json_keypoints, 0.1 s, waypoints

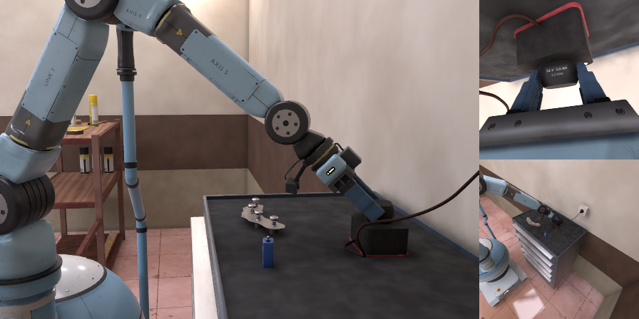R 433 728 75, 26 68 -69, -94 35 0, 53. Camera 1245 386 318, -98 11 -18, 11 99 0
{"arm": {"points": [402.8, 646.9, 158.1, 467.6, 715.6, 75.6, 399.2, 741.1, 75.4]}}

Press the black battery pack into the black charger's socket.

{"arm": {"points": [405.2, 652.1, 145.2, 465.2, 721.4, 61.5, 405.4, 743.7, 61.4]}}
